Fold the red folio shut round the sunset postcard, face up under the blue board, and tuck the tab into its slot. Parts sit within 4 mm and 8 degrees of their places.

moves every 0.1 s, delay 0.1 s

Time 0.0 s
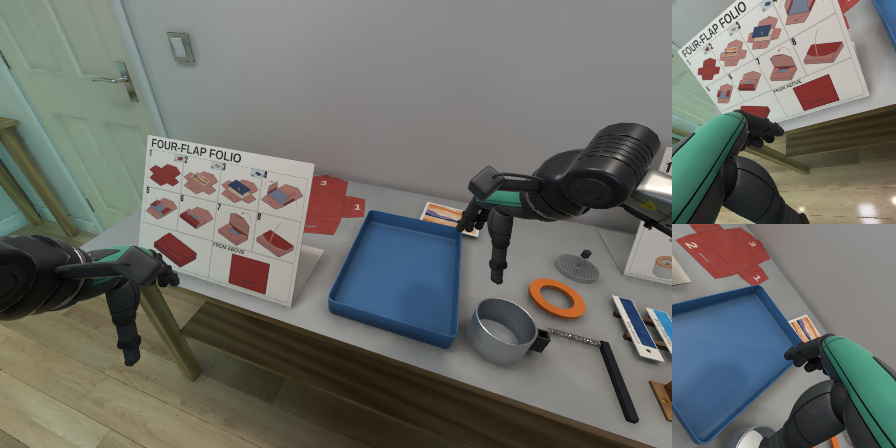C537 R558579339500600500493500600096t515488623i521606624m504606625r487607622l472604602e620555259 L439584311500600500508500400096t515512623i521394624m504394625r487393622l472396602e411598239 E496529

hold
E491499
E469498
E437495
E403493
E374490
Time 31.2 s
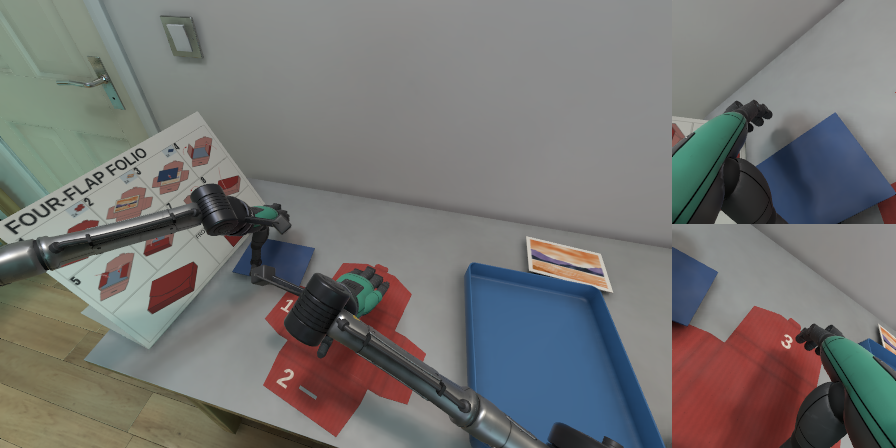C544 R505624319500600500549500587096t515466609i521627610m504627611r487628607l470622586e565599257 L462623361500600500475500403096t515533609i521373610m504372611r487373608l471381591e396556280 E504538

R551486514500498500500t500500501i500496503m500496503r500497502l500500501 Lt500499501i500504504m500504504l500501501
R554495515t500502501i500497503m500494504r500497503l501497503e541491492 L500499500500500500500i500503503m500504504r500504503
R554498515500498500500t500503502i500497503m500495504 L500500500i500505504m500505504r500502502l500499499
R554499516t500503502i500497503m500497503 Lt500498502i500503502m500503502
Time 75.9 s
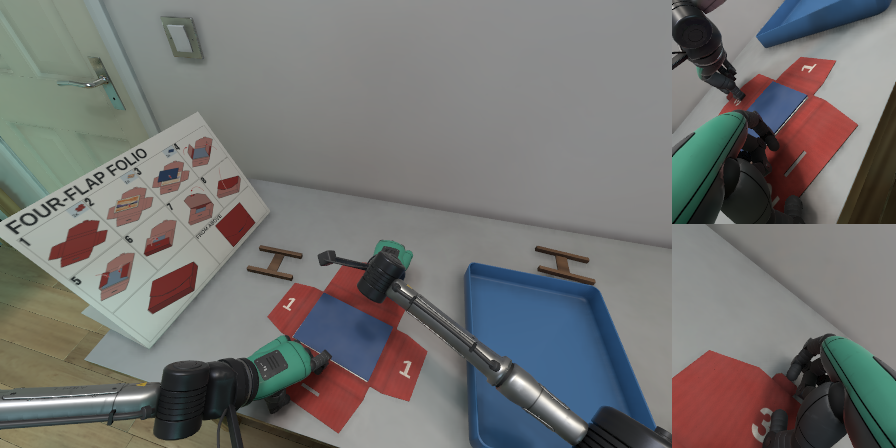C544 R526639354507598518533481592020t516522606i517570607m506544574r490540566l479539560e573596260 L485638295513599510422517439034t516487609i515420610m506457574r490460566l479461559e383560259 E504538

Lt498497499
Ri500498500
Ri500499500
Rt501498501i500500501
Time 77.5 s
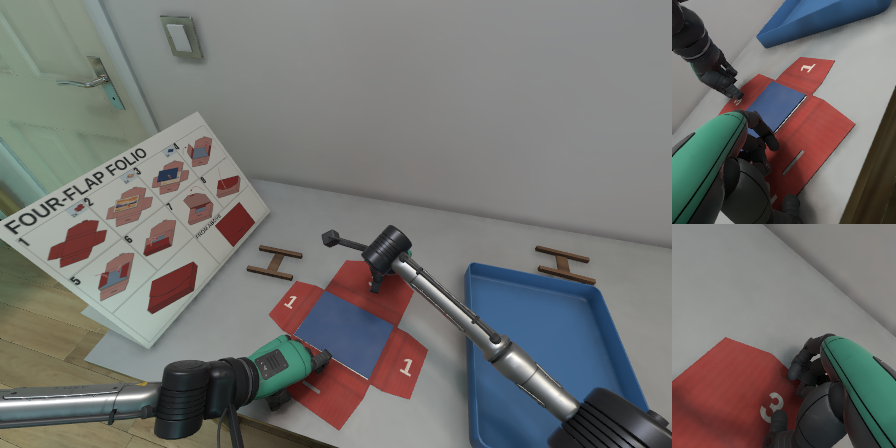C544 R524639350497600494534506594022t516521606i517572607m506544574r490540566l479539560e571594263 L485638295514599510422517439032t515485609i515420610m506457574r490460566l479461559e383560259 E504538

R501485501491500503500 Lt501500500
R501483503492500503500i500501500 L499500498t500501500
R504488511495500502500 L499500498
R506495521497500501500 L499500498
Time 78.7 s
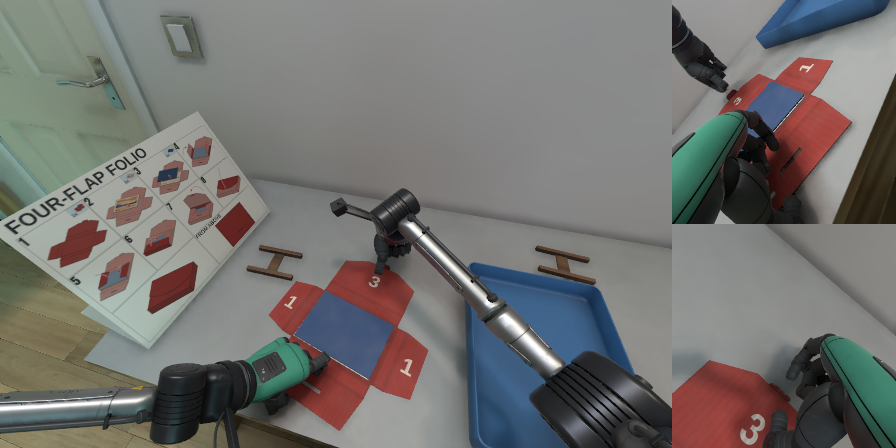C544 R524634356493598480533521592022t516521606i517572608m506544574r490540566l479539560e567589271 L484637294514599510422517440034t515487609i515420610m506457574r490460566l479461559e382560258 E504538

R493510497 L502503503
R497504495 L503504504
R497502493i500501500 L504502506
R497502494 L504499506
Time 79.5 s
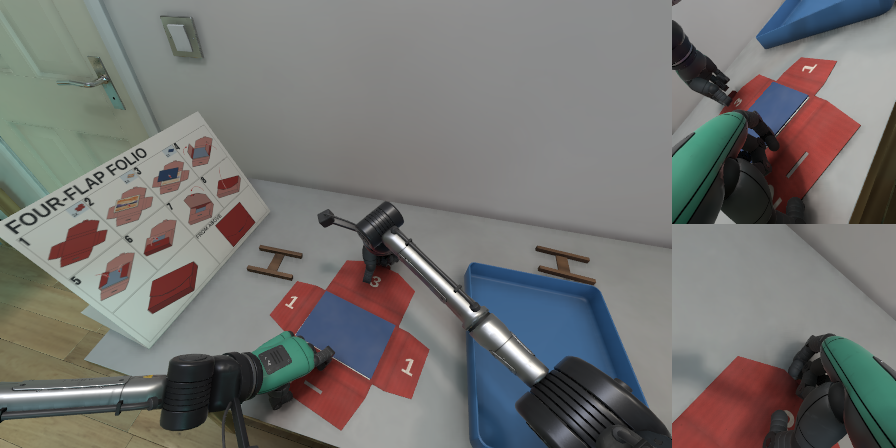C544 R520638354493598481534520592025t516521606i516578609m506544574r490540566l479539560e564590270 L486637297514599510422517440036t518489610i515420610m506457574r490460566l479461559e384560260 E504538

R495476493i501491498 L503482506t497495499
R493473489i501489498 L505480509
R491472485i502488497e508496504 L507481512t494494498
R488474480i502487497e513492506 L509482516t494493498
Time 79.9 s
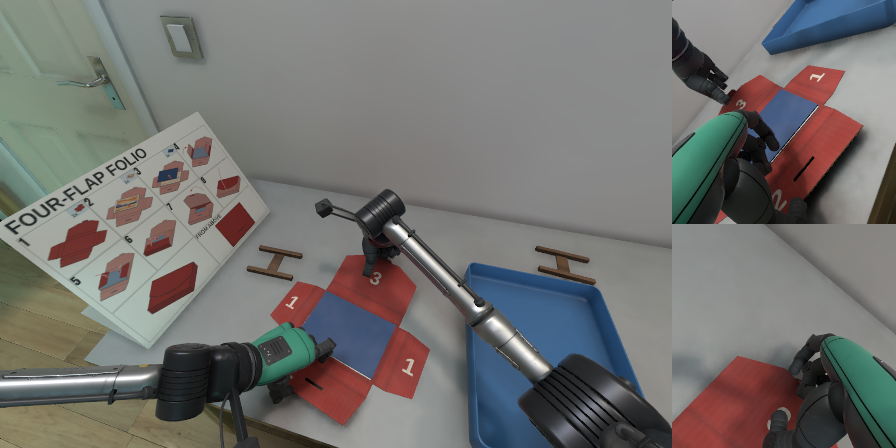C544 R519629352493598481535520592026t516521606i515580609m506544574r490540566l479539560e565589271 L487631298514599510422517440037t519490611i515420610m506457574r490460566l479461559e383557262 E504538

R487479478i502487497e515490507 L510485517
R490490484e509493505 L506492513t495494498
Ri501493500
Ri500497502
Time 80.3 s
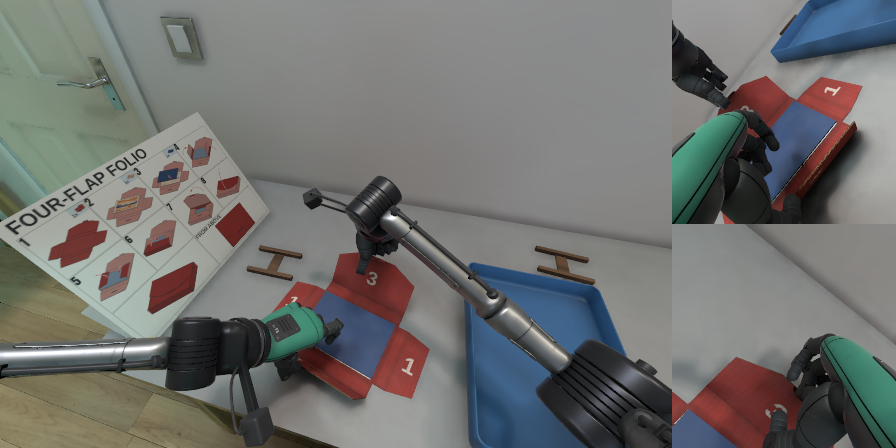C544 R515620346493598482534519592020t516521606i518568604m506544574r490540566l479539560e569586274 L490625303513599510422517440032t515485608i515420610m506457574r490460566l479461559e384556266 E504538

R498504497i500499503 Lt498499500
L500500501
R499502498t500497500i499505504 L499497499t499501501
R501497502t499492503i497512507 L494486492
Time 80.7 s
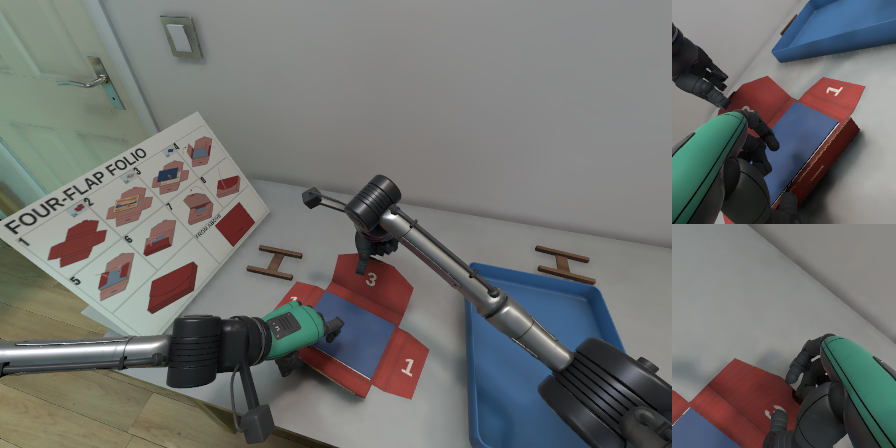C544 R515619346493598481534520592018t516521606i518566604m506544574r490540566l479539560e570586274 L490625303514599510422517440030t513483608i515420610m506457574r490460566l479461559e385556266 E504538

R503493501500498500500i497516507 L490480492500502500500t499502501
R506493490503491501500i498512505 L488488510500509500500t500502501
R509499479504485502500i500505500 L488500530500515500500t502502501
R510503477505484502500i500500499 L490504539500516499500
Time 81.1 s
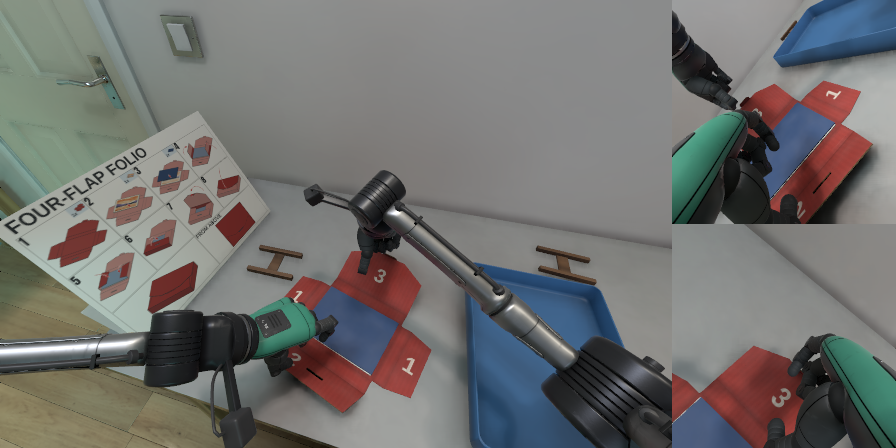C544 R516617345494598482530519594034t515514609i515581612m506544574r490540566l479539560e572586273 L487620302514599509419517444032t512485609i515420610m506457574r490460566l479461559e382551263 E504538

R509503480504485501500i500498498 L492503537500514499500t502501500e509479522
R507503481504486501500 L492503533500513500500e511479523
R506502481504486501500 L491504531501512500500e511488519
R507502481504487502500 L491504529501512500500e509503512
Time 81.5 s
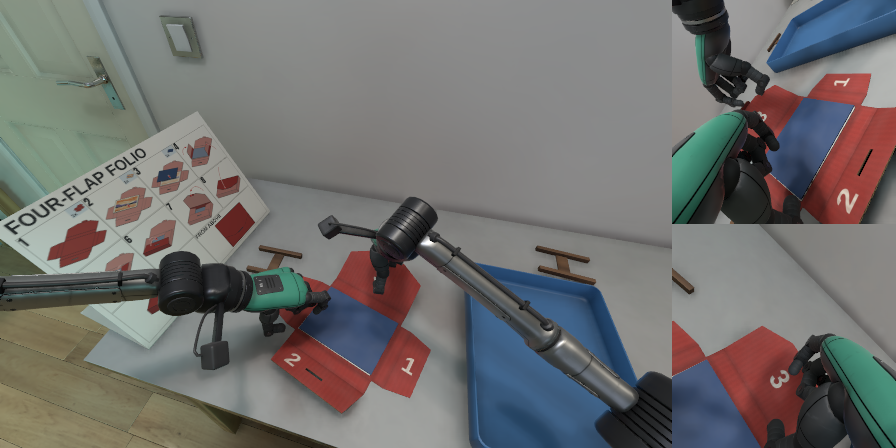C544 R519619336495599487508513599034t515514609i515580610m506544574r490540566l479539560e583588264 L483621317516599506409517462033t515486609i515420610m506457574r490460566l479461559e385543271 E504538

R508503480504486502500 L492506529500514500500e509515509
R509504477505484502500 L492508532500516500500
R510504474506481502500 L492514534500517500500
R511504473506481502500 L491524534500517500500
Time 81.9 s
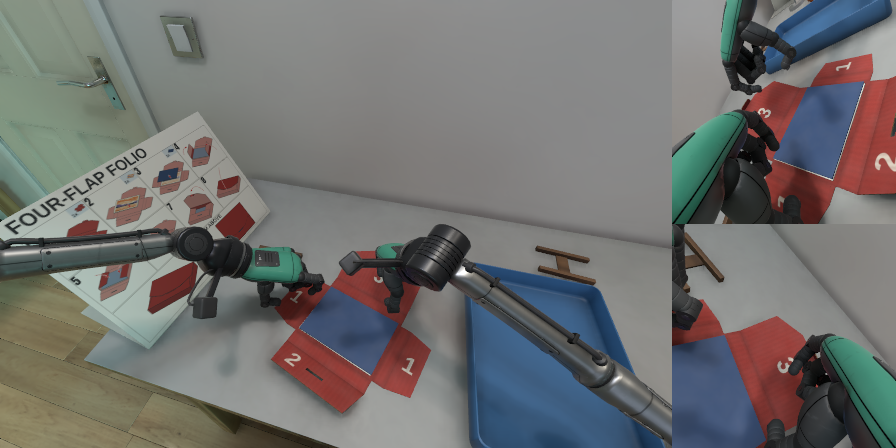C544 R523620328495600493487507599034t515514609i515580610m506544574r490540566l479539560e594588256 L479624330516599503403517480033t515486609i515420610m506457574r490460566l479461559e389547276 E504538

R510504475506481502500 L493525527500515499500
R509505477505481502500 L496516515
R508505478506480502500
R508504479506480502500
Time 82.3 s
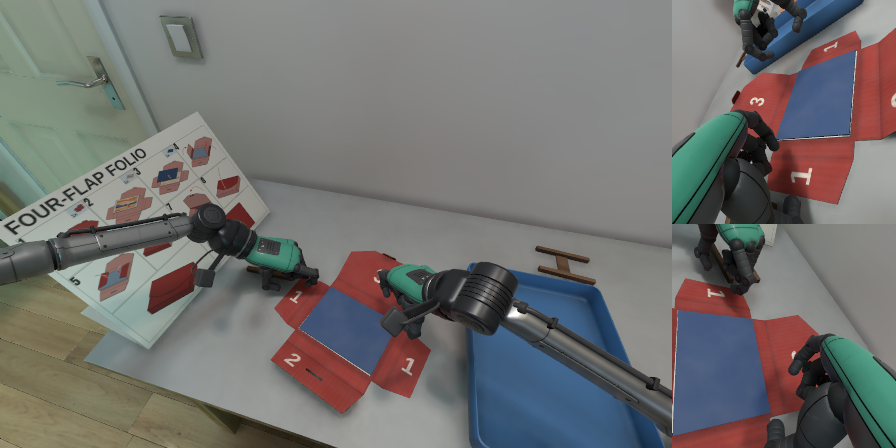C544 R527622318494600500461498592034t515514609i515580610m506544574r490540566l479539560e607582244 L477632340518598499402518499033t515486609i515420610m506457574r490460566l479461559e398556282 E504538

R509508478506481502500 L500499499501500501500
R511514474505481502500
R511519473505481502500 L500500500
R509521477506481502500
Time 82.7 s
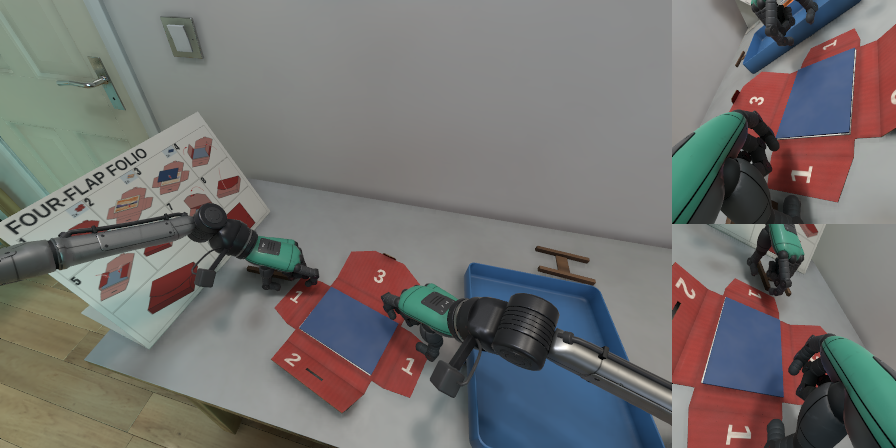C544 R530625309491599506437489577034t515514609i515580610m506544574r490540566l479539560e617572236 L477632340517599500401517499033t515486609i515420610m506457574r490460566l479461559e398556282 E504538

R506519485505484502500
hold
R501503499
hold
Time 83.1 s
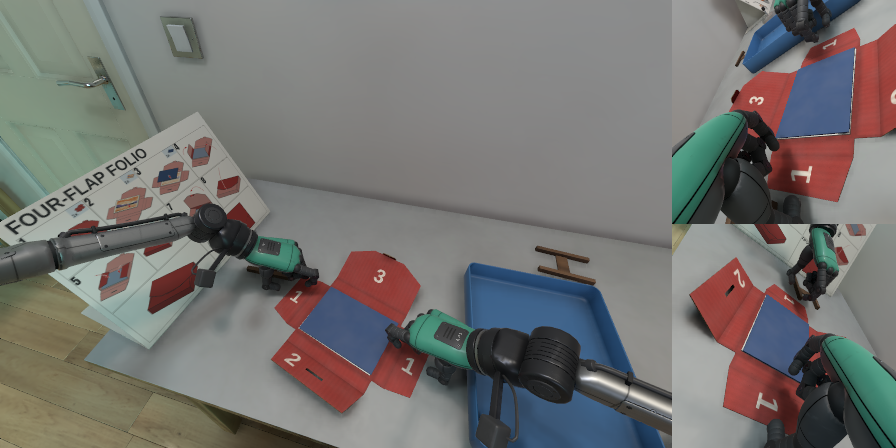C544 R533632303487599510423483562034t515514609i515580610m506544574r490540566l479539560e621566233 L476632340517599500401517499033t515486609i515420610m506457574r490460566l479461559e398556282 E504538

R500500500500500500500
hold
R500504501500501500500 L503503502500501500500
R500512503500503500500 L510512508500504499500
R499517504500504500500 L513516509500506499500
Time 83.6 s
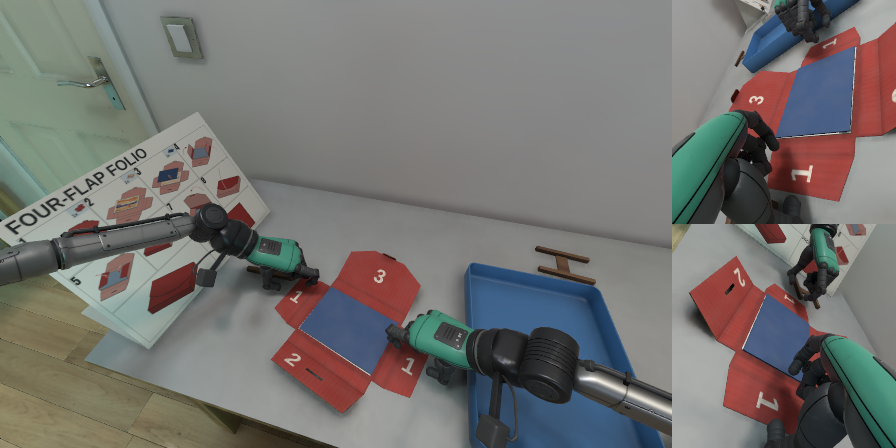C544 R533634303487599511424483562034t515514609i515580610m506544574r490540566l479539560e621566233 L477633341517599500401517500033t515486609i515420610m506457574r490460566l479461559e399556283 E504538

R498514504 L510514505
R496508503 L506507500
R494502503501500500500 L506503496
R494501503 L506502494
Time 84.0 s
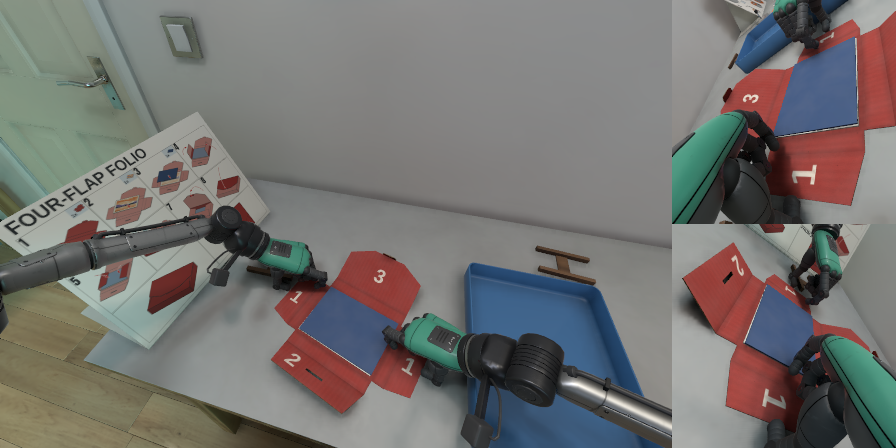C544 R532638304487599511425483564034t515513609i515580610m506544574r490540566l479539560e619571233 L481637343518598499402518505034t514487609i515420610m506457574r490460566l479461559e405560286 E504538

R494501504 L506502495t502500501e500497502
R495500504 L506500496e500497502
R495497504t502503500 L506498496t504498500
R495493503t502504500 L505494496
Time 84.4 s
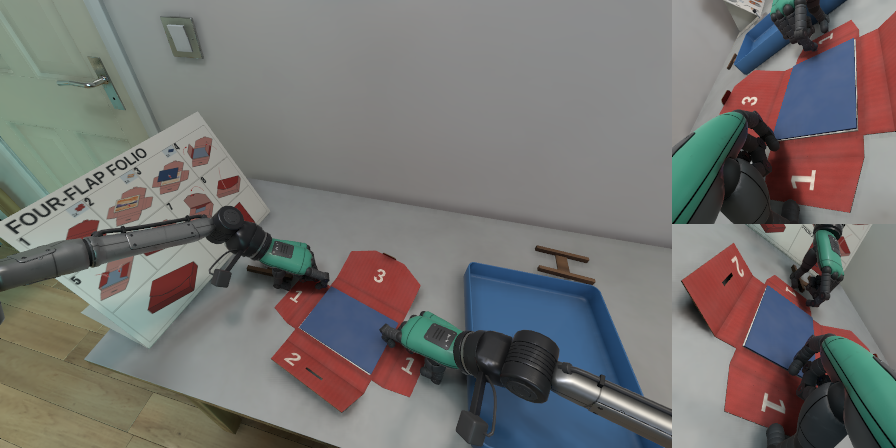C544 R531638305488599511425484564037t514510610i515580610m506544574r490540566l479539560e618572234 L482637342517599500402517505036t512489610i515420610m506457574r490460566l479461559e404558287 E504538

R494489503t502505499 L506491495t505496499
R494486504t501507498 L507488494
R492485505 L509487492
R490486506t501509497 L511488491t506494497
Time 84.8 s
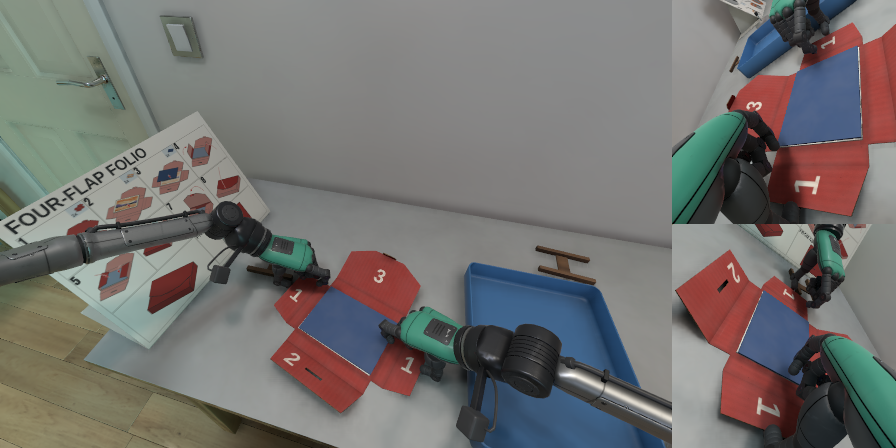C544 R530634306488599511425484564038t516509611i515580610m506544574r490540566l479539560e618571234 L482633342517599500402517505037t511490611i515420610m506457574r490460566l479461559e403557286 E504538

R488488507t502509496 L513491491t507494497
R487491508t502510496 L514495490
R486495509e493508510 L514498490t507495499
R491497507t502505499 L508499494t506498500
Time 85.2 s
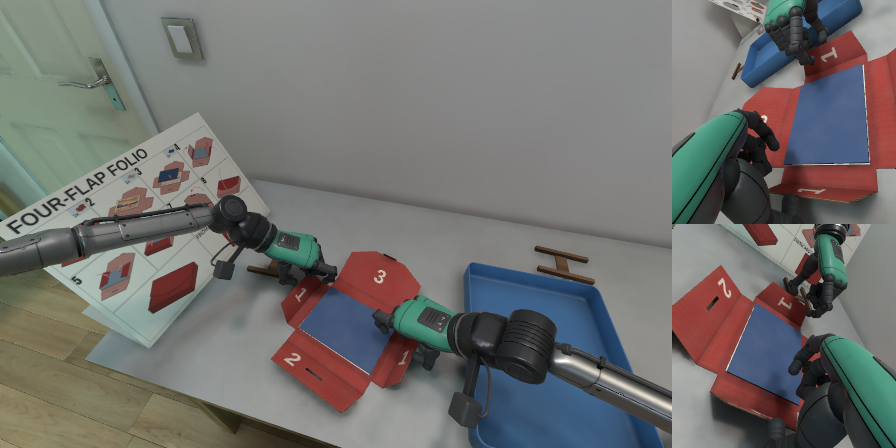C544 R526629308488599511425483564031t516517607i515580610m506544574r490540566l479539560e617572237 L486628340517599500402517505031t516484607i515420610m506457574r490460566l479461559e402555287 E504538

R501494500t501501501 L498495499
R507491495t500500501 L493493502t503500501
R506493495t500498501 L495494502t499502502
Rt499496502 Lt496503502
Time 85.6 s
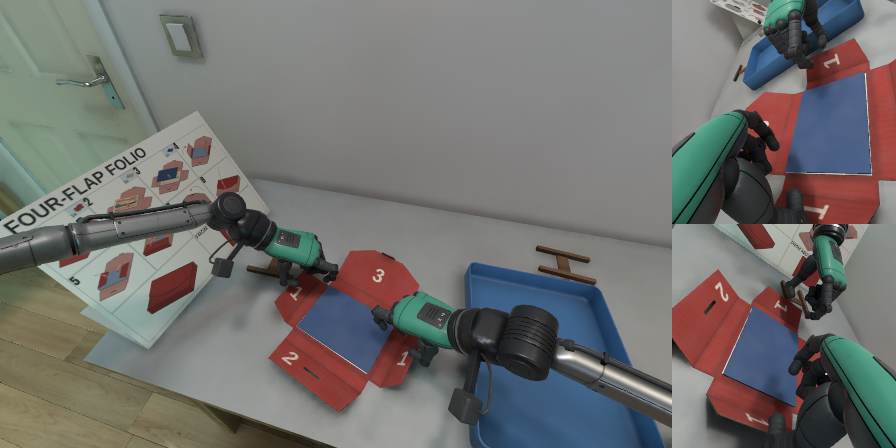C544 R527626307487599511425483564029t517518607i515580610m506544574r490540566l479539560e618571237 L486626339518598499402518505030t520483607i515420610m506457574r490460566l479461559e401554286 E504538

Rt498495502 Lt495503501
hold
hold
R500495504499500499500t500497503i500502503 L491498506496496502500t499503503i500498503
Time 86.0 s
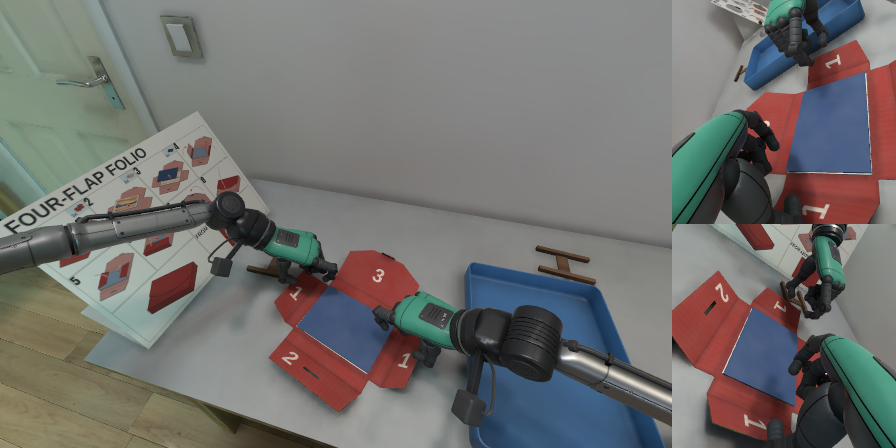C544 R527626307487598512425483564034t515514609i515580610m506544574r490540566l479539560e618570236 L486626339518598499402518505033t516486609i515420610m506457574r490460566l479461559e401554286 E504538

R500491508t500494510i500508512 L483497512492491504500t500507510i500493512e501492503
R501490510498501498500t500490514i500513515 L477497514490488505500t500510514i500489515e499490502
R502492509498501498500t500485511i500516510 L477497509489488505500t501515512i500485511e497491500
R503496504497500497500t499485505 L476496503489489505500t500515506i500486503e493492497
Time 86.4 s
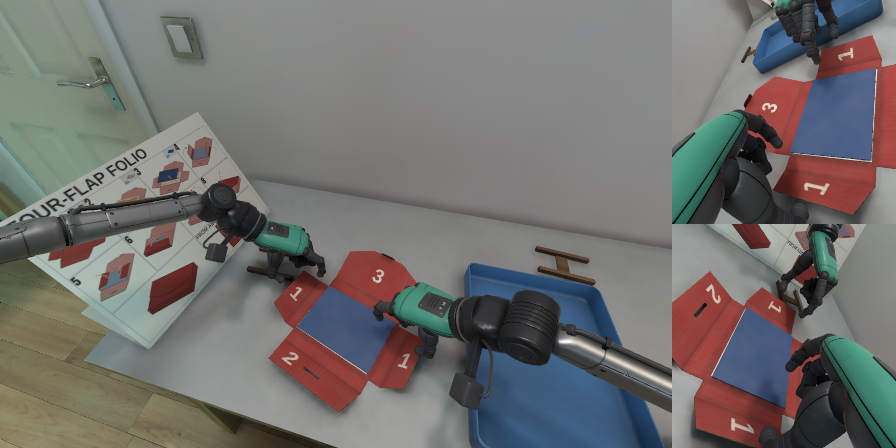C544 R527623310489599510426485565048t515505622i515593624m506544574r490540566l479539560e618570239 L479625343514599490401513491047t515495621i515409624m506457574r490460566l479461559e401551286 E504538

R505500500496500496500t501489501i500508499 L475495499490489505500t502511501e491491496
R505504497496500495500t500495500 L475495496490489505500t499506499
R504506498496500495500t500497500 L475495495489489505500t499503499
R501509499496500495500i500501500 L475494495489488505500
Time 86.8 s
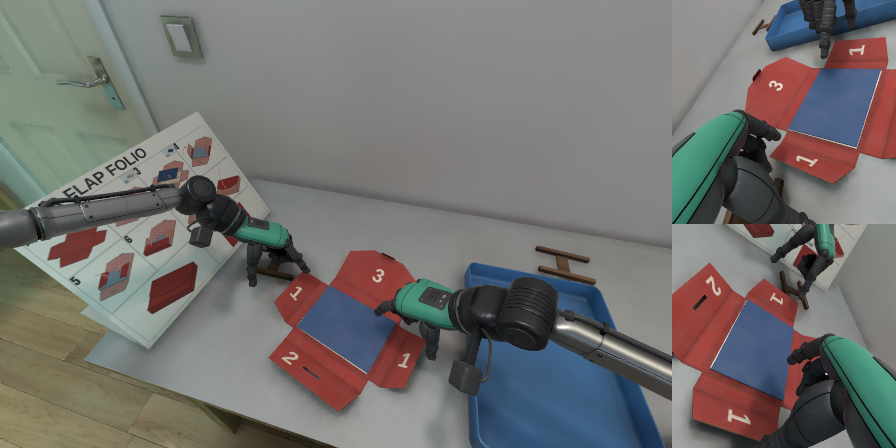C544 R529624310495600505425493566067t515492624i515603624m506544574r490540566l479539560e617570241 L469623342510597478403504474066t516508624i515398625m506457574r490460566l479461559e398548284 E504538

R500510501496500496500 L475495495489488505500
R499510501496500496500 L477499496490489505500
R498510501496500495500 L482506496490489505500
R498512502496500495500 L492518495490489505500
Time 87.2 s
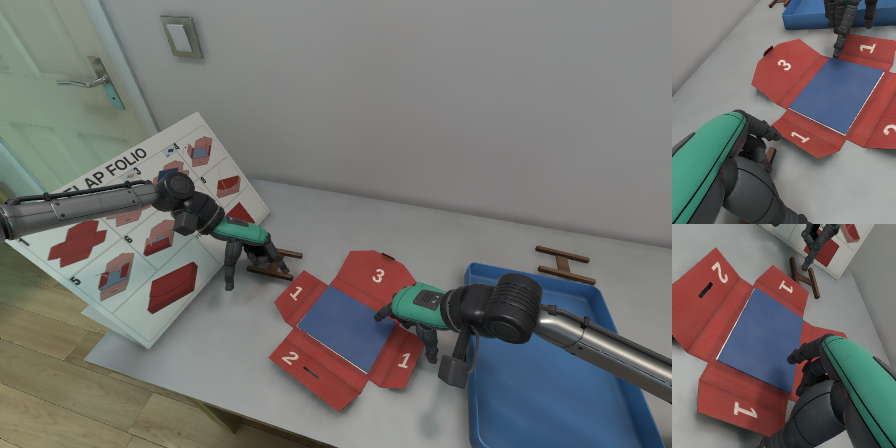C544 R530628310501600499425501566068t515491624i515603624m506544574r490540566l479539560e615573244 L459621339508593465409492459067t515509624i515398625m506457574r490460566l479461559e394545281 E504538

R497512503497500496500 L500528495490490504500e509506507
R498508503498500497500 L503522497494494503500
hold
hold
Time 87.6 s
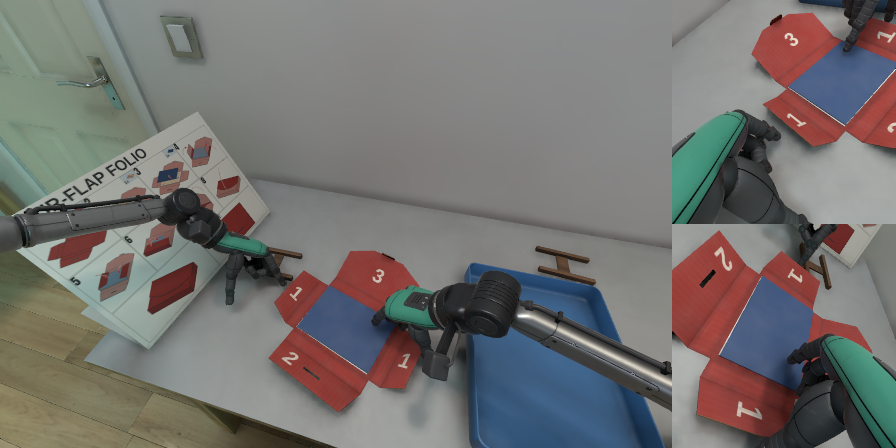C544 R529632311506600495425508566068t515491624i515603624m506544574r490540566l479539560e611576247 L458630337508589456415483450067t515509624i515398625m506457574r490460566l479461559e396547283 E504538

L500499499
hold
hold
hold
hold
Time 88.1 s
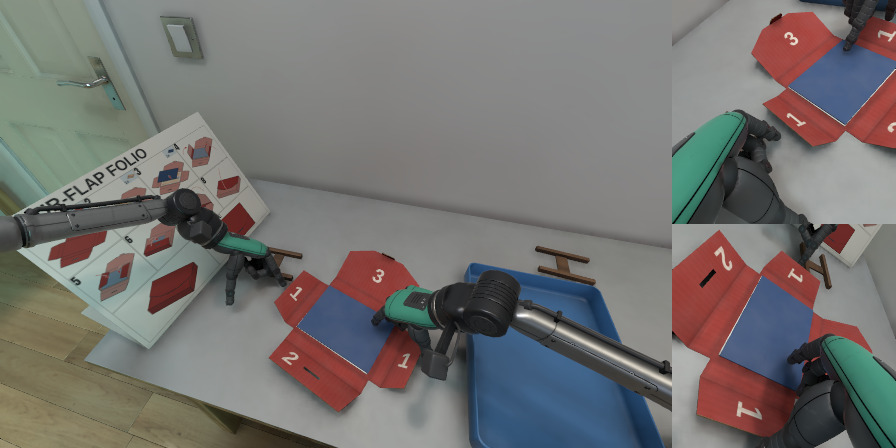C544 R529632311506600495425508566068t515491624i515603624m506544574r490540566l479539560e611576247 L458630337508589456415483450067t515509624i515398625m506457574r490460566l479461559e396547283 E504538

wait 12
Rl500499500
hold
hold
hold
hold
hold
hold
hold
hold
R501506498l502497500 L504500496l502504500
R502512497 L508501493
R502511497499501500500l502497501 L511501490l502504500
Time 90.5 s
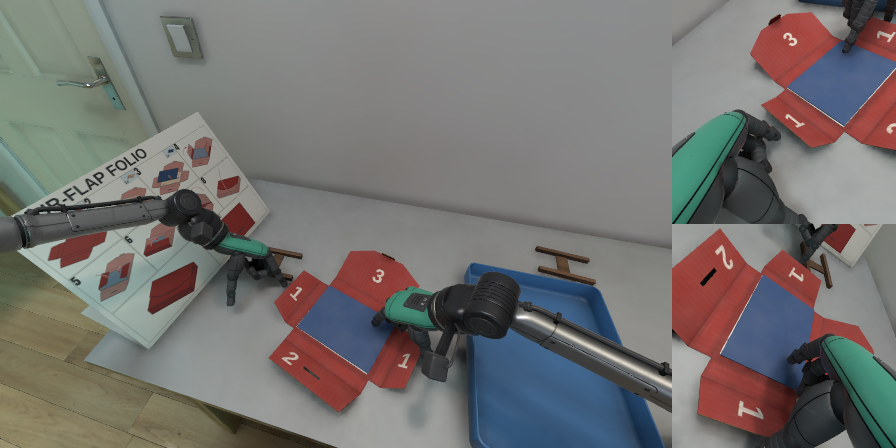C544 R529633311506600495425508566068t515491624i515603624m506544574r490540566l480537560e611576247 L459630337508589456415483450067t515509624i515398625m506457574r490460566l480463560e396547283 E504538

L513500490l501502501
L514499491
R501504500499500498500 L514498491
L512495492
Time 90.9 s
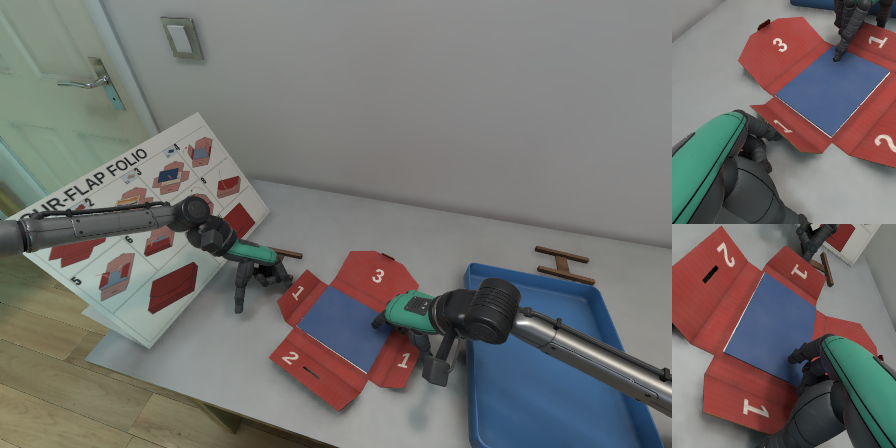C544 R529634311505600495426507566069t515491624i514604624m506544574r490540566l481535561e611576246 L464630333508589456415483450067t515509624i515398625m506457574r490460566l481466561e395547283 E504538

L510491493
L511489493
L513488491
L516489489500501502500
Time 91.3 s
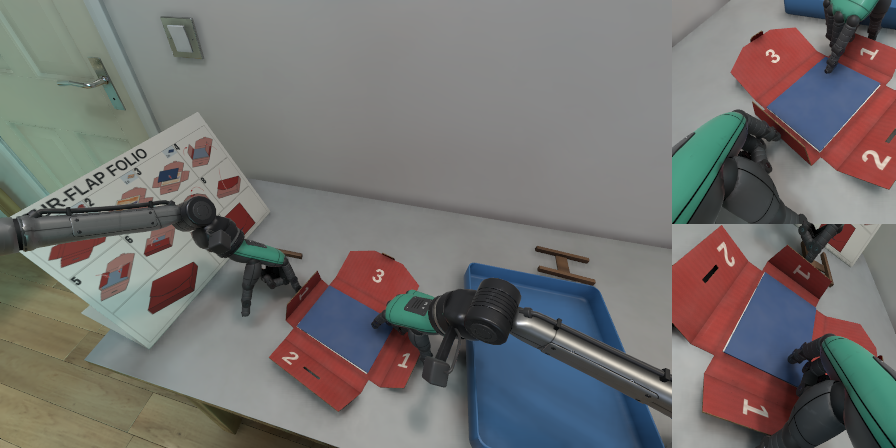C544 R529634311505600496425507566068t515491624i514604624m506544574r490540566l481535561e611576246 L469627330508590456415483450067t515509624i514398625m506457574r490460566l481466561e395545283 E504538

L518492488502501504500e503488505
L519496487502502505500
L518500488502502505500
L516504490502501505500
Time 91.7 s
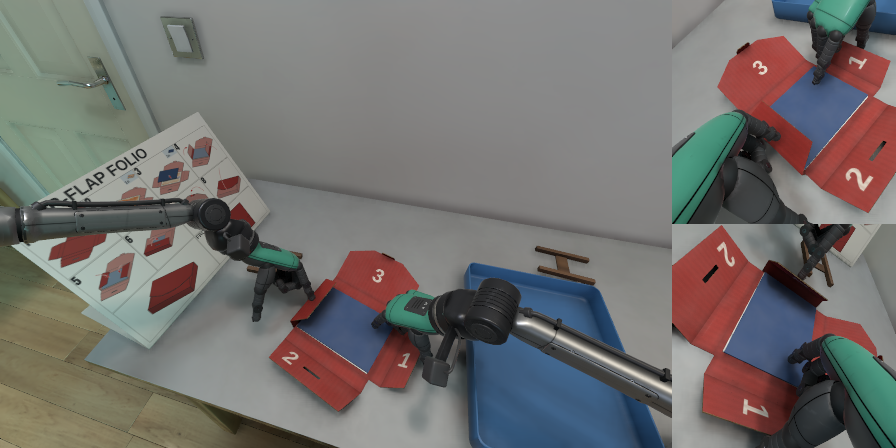C544 R529634311505600496425507566069t515491624i514604624m506544574r490540566l481535561e611576246 L476624325502591458416479451067t515509624i514398625m506457574r490460566l481466561e395541284 E504538

L512506493503501505500
L507506496503501506500
L502506500503502506500
L499505501
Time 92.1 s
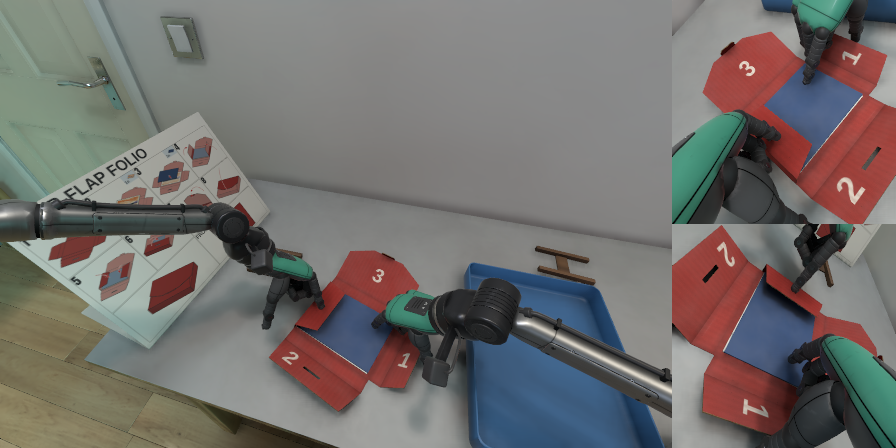C544 R529634311505600496425507566069t515491624i514604624m506544574r490540566l481535561e611576246 L480626322495592462417475451067t515509624i515397625m506457574r490460566l481466561e399539287 E504538

L498504502
L499503501
hold
hold
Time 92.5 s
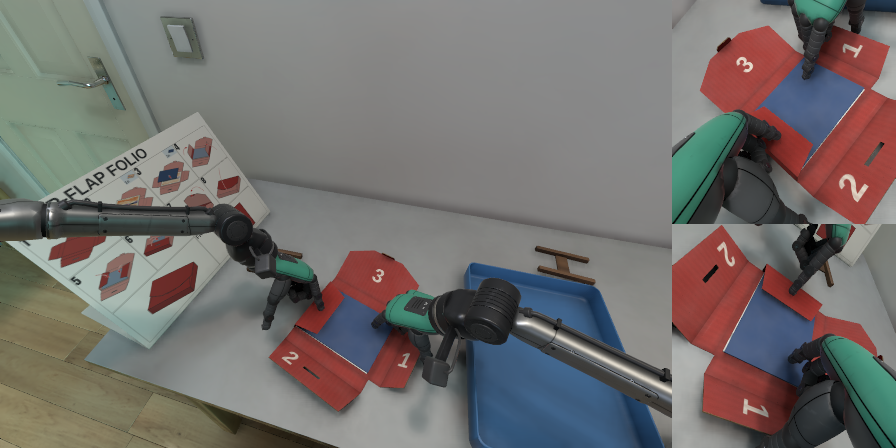C544 R529634311505600496425507566069t515491624i514604624m506544574r490540566l481535561e611576246 L480627323493593463417474451068t515509624i515397625m506457574r490460566l481466561e400539288 E504538

hold
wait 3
L500501501
hold
hold
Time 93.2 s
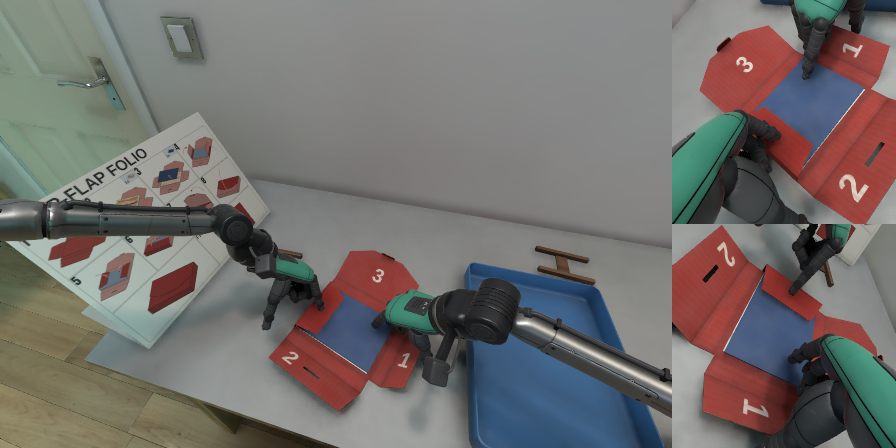C544 R529634311505600496425507566069t515491624i514604624m506544574r490540566l481535561e611576246 L480628323493593463417474451068t515509624i515397625m506457574r490460566l481466561e400539288 E504538

hold
R501502499501500502500 L500501502
R502499499504500505500 L500502502
R502496499506500507500 L500504502500499501500
R501494499507500508500 L500507500
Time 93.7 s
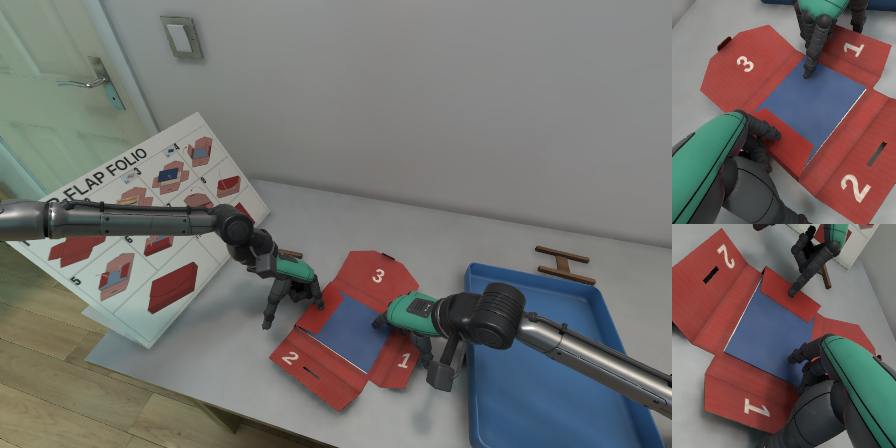C544 R529634310502600498425502566068t515491624i515604624m506544574r490540566l481535561e613576244 L480628323493593463417474451067t515509624i516398625m506457574r490460566l481466561e400539288 E504538

R501495499507500508500
R500496500507500508500
R500497501507500508500
R500497501507500508500
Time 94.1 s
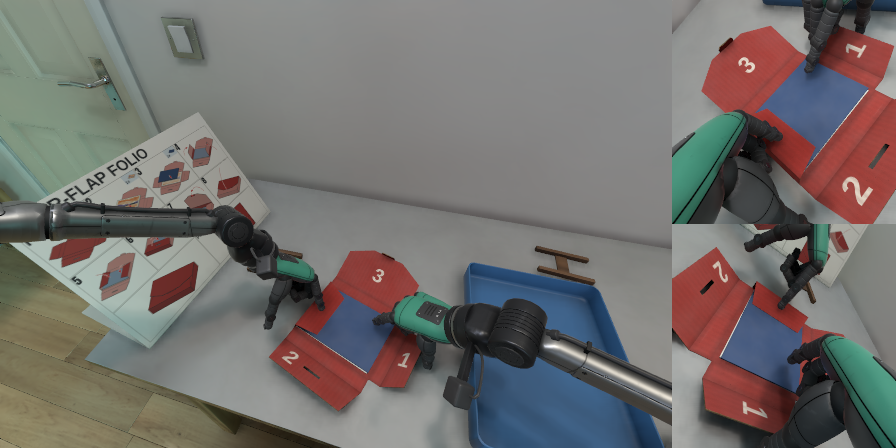C544 R529632311490599508426487566068t515491624i515603624m506544574r490540566l481535561e616573239 L480628324494593464417475450067t515509624i517399625m506457574r490460566l481466561e400540289 E504538

R500497501507500507500
R499496501507500507500
R498496501507500508500
R498496502507500509500 L499506500498500502500
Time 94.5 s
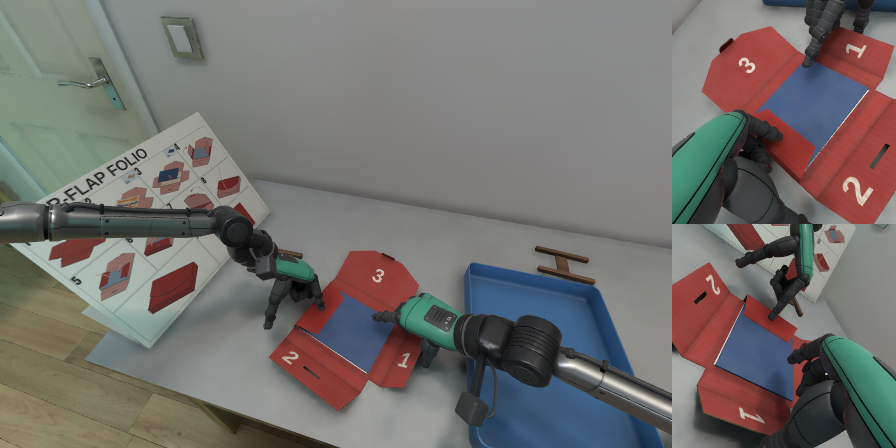C544 R529630311480596518428473564068t515491624i515603624m506544574r490540566l481535561e618571235 L480628324494593464417476450066t515509624i517399626m506457574r490460566l481466561e400540288 E504538

R496494503508500510500
R493493505509500511500
R490495507508500509500
R489496508505500506500
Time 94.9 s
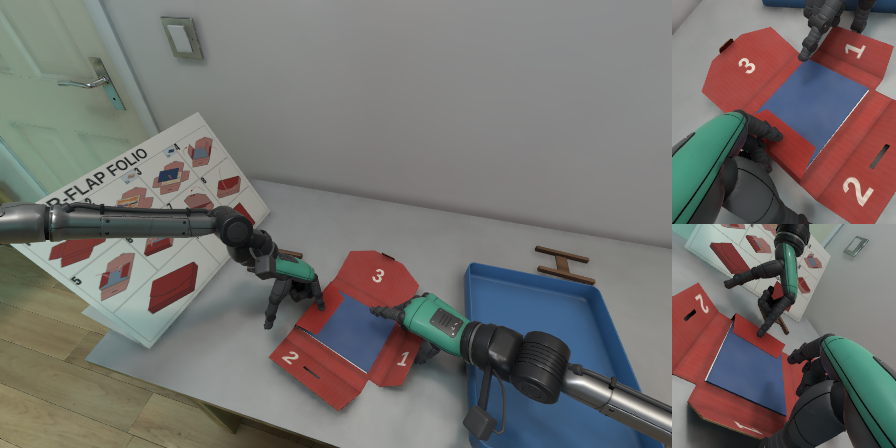C544 R526628312467590529433456559068t515490624i515603624m506544574r490540566l481535561e619571232 L480628324494593464416476451066t515509624i517400626m506457574r490460566l481466561e400540288 E504538

R488494508
R489491509500500501500
R489490511496498502500
R488490513491495503500
